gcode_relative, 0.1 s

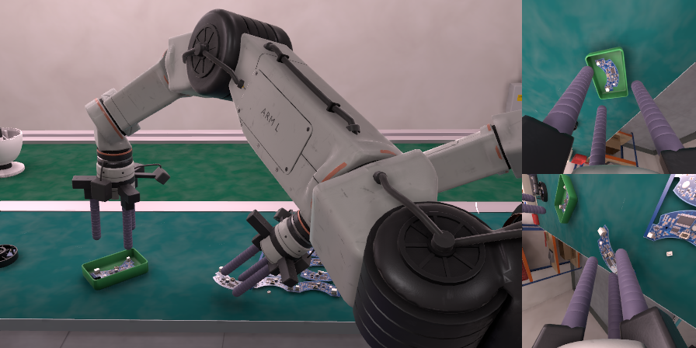R 553 441 51, 12 72 -68, 80 -48 -37, 34. L 652 680 90, 3 8 -100, -77 -63 -7, 68. Camera -307 362 616, 92 3 -38, 3 -100 -1

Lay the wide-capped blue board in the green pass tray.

T1 G91 G1 X0.0 Y0.0 Z0.0 A0.0 B0.0 C0.0 S28.9
T2 G91 G1 X0.5 Y0.2 Z5.7 A0.2 B0.1 C0.0 S95.2
